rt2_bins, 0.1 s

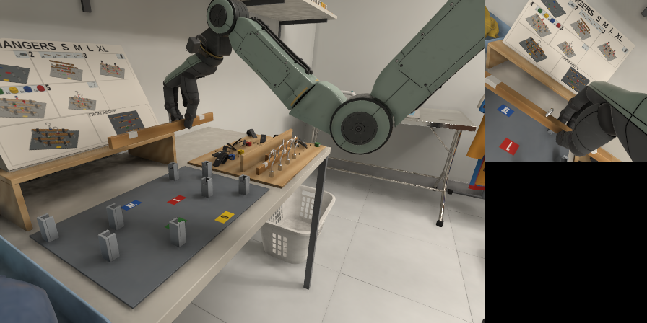R 706 -107 199, 1 0 -100, 96 -26 1, 6, tips 20 43 148, 31 68 150, 9 69 150, -14 52 67. Base. Camera 365 490 346, 27 -89 -36, -95 -30 2

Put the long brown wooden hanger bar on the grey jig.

0 130 132 109 128 128 128 255 128 128 128 128 128 128 128 128 128 128 128 128 128 128 128
